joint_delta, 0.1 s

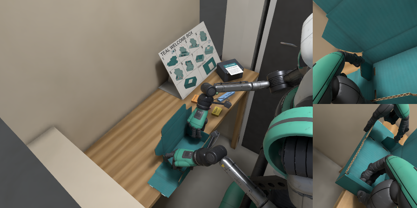R joints 26 23 -43 99 56 -75 -43, 387 -6 40, -2 -5 -100, 7 100 -5, 8, tips 15 37 122, 23 60 124, 6 61 124, -10 42 56, -22 42 51. L joints -21 13 -15 128 -20 -61 36, 385 183 50, 20 3 -98, -96 -20 -20, 93, tips 18 0 126, 23 -108 123, 7 -109 124, -10 -40 66, -21 -39 60. Torso joints 330. Base. Camera 108 590 910, 47 -54 -70, -82 -55 -13

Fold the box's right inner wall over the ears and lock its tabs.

R500498498492498504496492t503529486i498485494m499484492r500500500l501499501 L507499501493509492496485t501497501i500507502m500501500r500500500l500500500 B500500500
